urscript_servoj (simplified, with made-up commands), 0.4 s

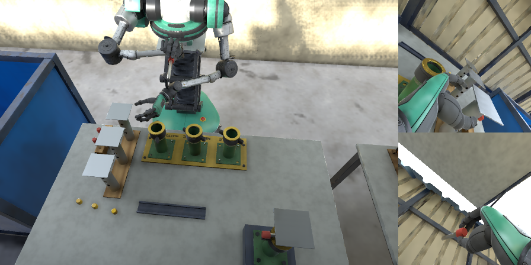R joints 83 19 -89 118 -54 -96 81, 506 50 460, 100 -4 1, 0 1 100, 14, tips 14 32 125, 24 61 126, 6 59 125, -10 43 56, -22 41 51. L joints 37 16 -51 98 -14 -26 130, 574 -122 207, 31 -94 -14, -95 -31 0, 71, tips 15 -4 124, 24 -90 126, 6 -90 125, -10 -40 66, -21 -39 60. Torso joints 209. Base. Camera 1294 248 1074, -58 -7 -81, -10 99 -1
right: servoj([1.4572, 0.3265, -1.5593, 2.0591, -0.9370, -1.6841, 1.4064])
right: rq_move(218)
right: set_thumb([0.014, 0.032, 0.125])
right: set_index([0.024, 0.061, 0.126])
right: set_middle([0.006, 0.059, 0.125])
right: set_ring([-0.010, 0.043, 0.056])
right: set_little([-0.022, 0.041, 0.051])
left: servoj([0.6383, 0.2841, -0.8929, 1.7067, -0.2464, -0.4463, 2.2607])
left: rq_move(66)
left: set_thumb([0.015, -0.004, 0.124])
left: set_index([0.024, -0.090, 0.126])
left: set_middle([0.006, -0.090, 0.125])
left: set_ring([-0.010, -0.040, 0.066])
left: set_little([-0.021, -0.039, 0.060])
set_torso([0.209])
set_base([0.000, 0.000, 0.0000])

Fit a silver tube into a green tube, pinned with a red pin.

right: servoj([1.4573, 0.3277, -1.5594, 2.0595, -0.9385, -1.6839, 1.4074])
right: rq_move(253)
right: set_thumb([0.017, 0.047, 0.121])
right: set_index([0.022, 0.051, 0.122])
right: set_middle([0.006, 0.055, 0.124])
right: set_ring([-0.011, 0.043, 0.056])
right: set_little([-0.021, 0.041, 0.051])
left: servoj([0.6486, 0.1631, -0.8901, 1.5893, -0.3014, -0.4272, 2.2469])
left: rq_move(65)
left: set_thumb([0.015, -0.003, 0.124])
left: set_middle([0.006, -0.090, 0.126])
left: set_ring([-0.010, -0.040, 0.067])
set_base([0.000, 0.000, 0.0001])
